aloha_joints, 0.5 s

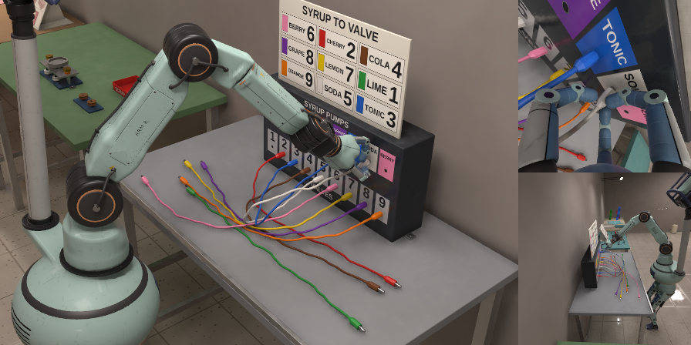R joints 21 27 104 -73 -19 119, 647 -172 206, 78 2 -63, 34 -86 39, 17, tips 0 -20 134, 9 5 127, -17 10 134. Torso joints 305. Base. Camera -477 -1204 1101, 52 68 -52, 79 -61 0
[0.368, 0.477, 1.815, -1.272, -0.338, 2.071, 0.12, 0.000, -0.020, 0.134, 0.009, 0.005, 0.127, -0.017, 0.010, 0.134, 0.305, 0.000, 0.000, 0.000]

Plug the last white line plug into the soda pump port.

[0.390, 0.551, 1.977, -0.568, -0.762, 1.367, 0.21, 0.000, -0.024, 0.132, 0.020, 0.011, 0.133, -0.020, 0.012, 0.133, 0.305, 0.000, 0.000, 0.000]
